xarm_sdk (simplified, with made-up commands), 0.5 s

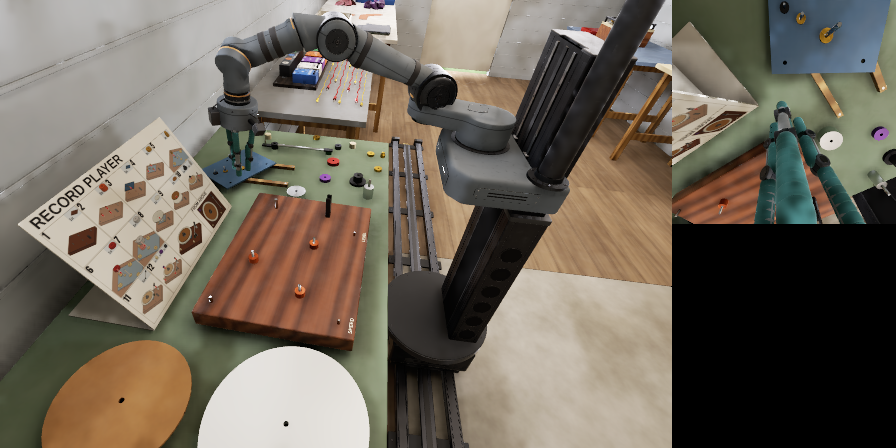R 715 71 111, 9 0 -100, 11 -99 1, 28. Base. Camera 370 890 651, 5 -75 -66, -99 -12 6
arm.set_servo_cartesian([715.4, 71.2, 110.8, 179.2, -5.1, 6.4])
arm.set_gripper_position(184)
base.move(0.0, 0.0, 0.0)

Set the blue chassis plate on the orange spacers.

arm.set_servo_cartesian([763.4, -40.4, 105.0, 178.7, -7.0, 7.2])
